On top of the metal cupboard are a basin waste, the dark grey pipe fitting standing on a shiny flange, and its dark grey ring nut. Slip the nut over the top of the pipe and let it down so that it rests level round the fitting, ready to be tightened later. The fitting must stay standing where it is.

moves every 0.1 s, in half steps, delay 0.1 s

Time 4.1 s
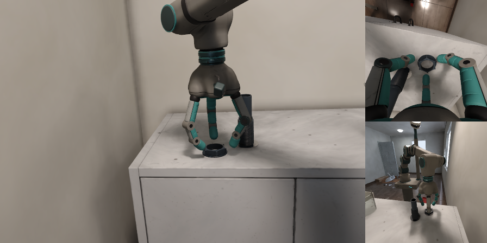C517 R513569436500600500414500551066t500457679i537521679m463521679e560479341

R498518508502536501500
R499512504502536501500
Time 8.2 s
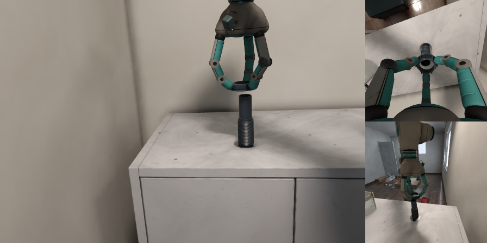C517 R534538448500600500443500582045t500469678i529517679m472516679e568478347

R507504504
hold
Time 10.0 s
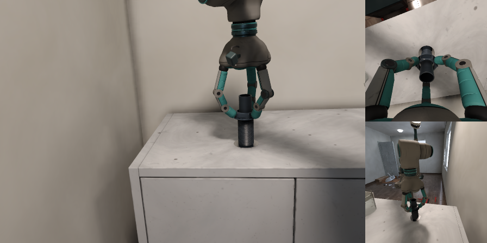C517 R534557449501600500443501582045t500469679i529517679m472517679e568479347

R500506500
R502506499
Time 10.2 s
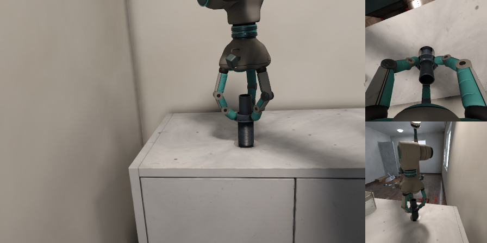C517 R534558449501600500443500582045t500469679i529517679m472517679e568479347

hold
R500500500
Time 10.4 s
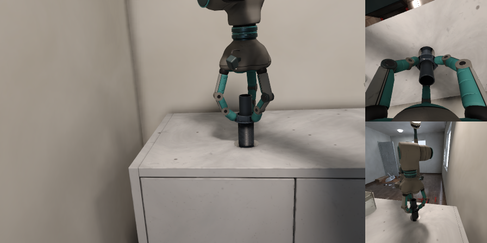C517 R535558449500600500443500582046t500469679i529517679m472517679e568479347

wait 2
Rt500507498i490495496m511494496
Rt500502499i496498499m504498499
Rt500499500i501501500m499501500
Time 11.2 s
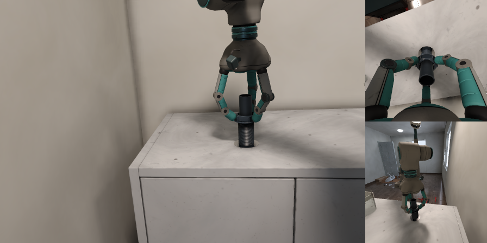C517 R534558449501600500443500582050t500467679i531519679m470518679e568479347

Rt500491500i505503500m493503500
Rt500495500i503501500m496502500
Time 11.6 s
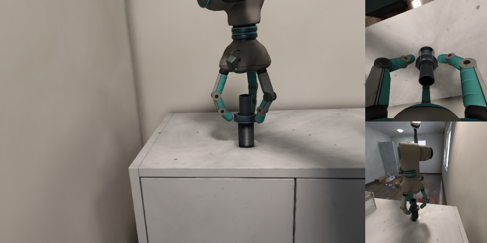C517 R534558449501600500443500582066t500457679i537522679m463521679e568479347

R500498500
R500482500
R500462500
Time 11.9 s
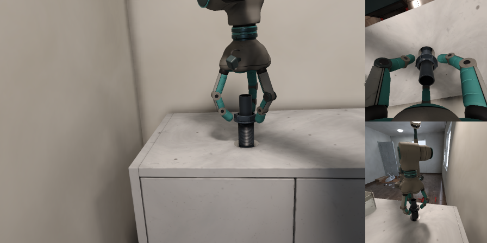C517 R534557449501600500443500582066t500457679i537522679m463521679e568479347

R500434500
R500416500
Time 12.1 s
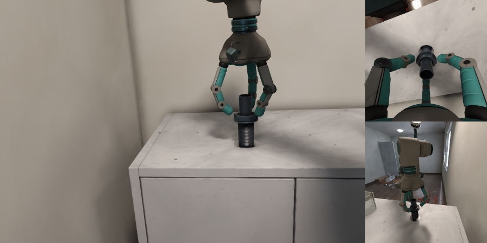C517 R534550449500600500443500582066t500457679i538522679m463521679e568478347

R500402500
R501402498
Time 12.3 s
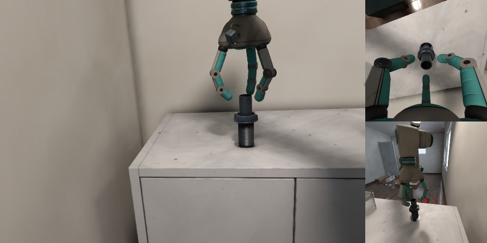C517 R534539449500600500443500582066t500457679i538522679m463521679e568478347

R501418498
R500442500
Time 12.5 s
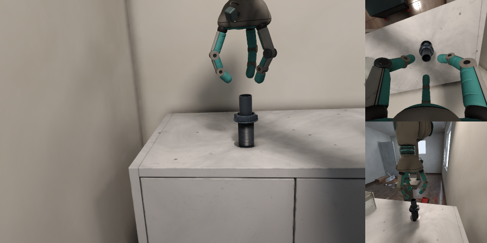C517 R534529449500600501443500582066t500457679i538522679m463521679e567479348

R502472501
R502490501
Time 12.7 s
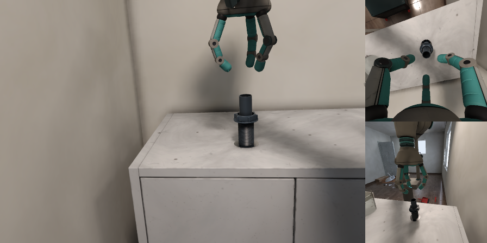C517 R535526449500600500443500582066t500457679i538522679m463521679e567481350

hold
hold
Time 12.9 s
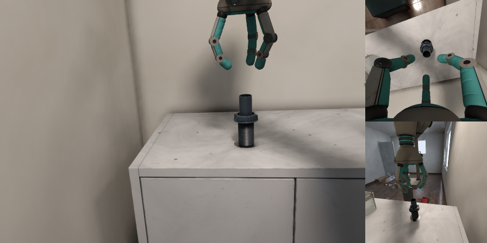C517 R535526449500600500443500582066t500457679i538522679m463521679e567481350

hold
hold
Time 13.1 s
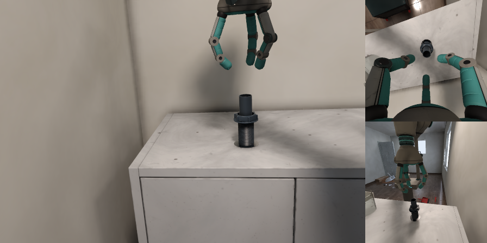C517 R535526449500600500443500582066t500457679i538522679m463521679e567482350

hold
hold
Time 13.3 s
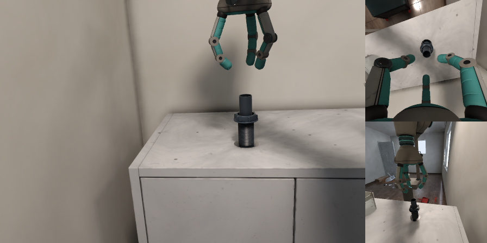C517 R535526449501600500443500582066t500457679i538522679m463521679e567482350

hold
hold
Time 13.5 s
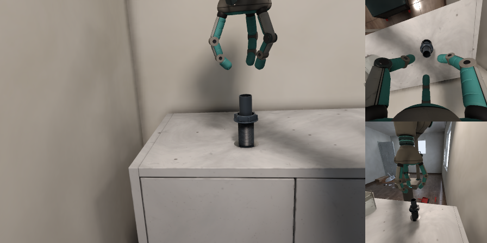C517 R535526449501600500443500582066t500457679i538522679m463521679e567482350

hold
hold
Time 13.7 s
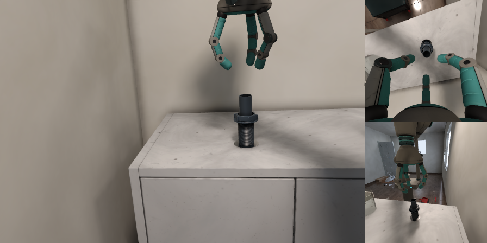C517 R535526449501600500443500582066t500457679i538522679m463521679e567482350

done
